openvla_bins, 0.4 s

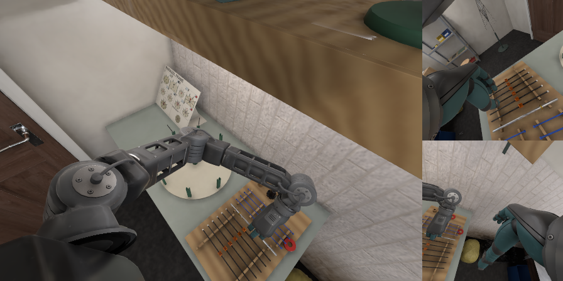R 204 246 238, 0 63 78, 92 -31 25, 96, tips 15 -12 123, 21 106 124, 4 106 125, -13 107 122. L 164 301 600, 0 62 78, 77 -50 40, 21, tips 15 -29 124, 23 -65 125, 6 -65 125, -10 -40 66. Base. Camera 1640, 0 -63 -78

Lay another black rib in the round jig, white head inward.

128 128 128 128 128 128 255 128 128 128 128 128 128 128 128 128 128 128 128 128 153 159 128 129 129 56 128 128 128 128 128 128 128 128 128 128 128 128 128 128 128
